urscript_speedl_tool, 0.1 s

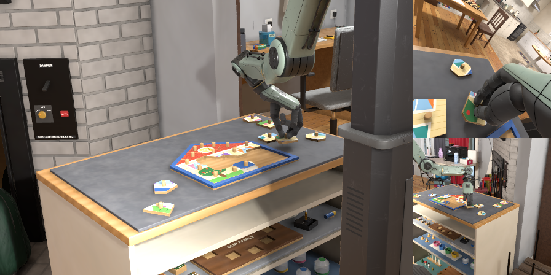R 230 556 1716, 0 100 0, 99 0 -16, 3, tips 19 45 149, 31 66 150, 8 68 150, -13 49 76. Base. Camera 615, -1 31 95, 100 5 0

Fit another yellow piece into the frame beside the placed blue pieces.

speedl(in_tool([-0.051, -0.055, -0.043, 0.01, 0.00, -0.58]), a=5)
rq_move(255)
set_thumb([0.000, 0.000, 0.000])
set_index([0.000, 0.000, 0.000])
set_middle([0.000, 0.000, 0.000])
set_ring([0.000, 0.000, 0.000])
set_base([0.000, 0.000, 0.00])
